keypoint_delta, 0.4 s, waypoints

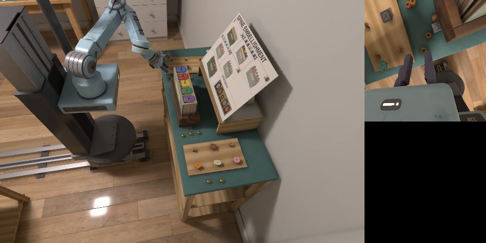R -60 796 874, 63 77 -1, -2 1 -100, 26. Base. Camera 1670, 3 83 55, 100 -4 0

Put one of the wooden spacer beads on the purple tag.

R500528500500500500500500500 B500500500
